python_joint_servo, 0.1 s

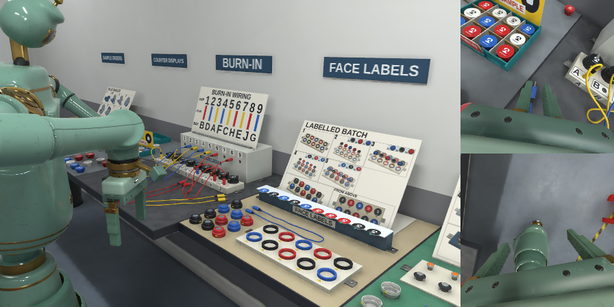R joints 60 98 -59 142 -122 98 -132, 284 -369 157, -1 0 -100, -54 -84 0, 110. L joints 44 93 -76 116 34 -65 128, 399 572 50, 49 51 -71, 72 -70 0, 21. Torso joints 306. Base. Camera 227 -1131 528, 34 90 -28, 93 -36 -1
right.servo_j([1.043, 1.716, -1.026, 2.487, -2.129, 1.712, -2.299])
right.gripper.move(0.110)
left.servo_j([0.767, 1.616, -1.323, 2.026, 0.589, -1.143, 2.230])
left.gripper.move(0.021)
torso.move(0.306)
base.move(0.000, 0.000, 0.000)

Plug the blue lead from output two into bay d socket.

right.servo_j([1.042, 1.715, -1.026, 2.487, -2.129, 1.712, -2.299])
left.servo_j([0.759, 1.606, -1.330, 2.015, 0.572, -1.136, 2.240])
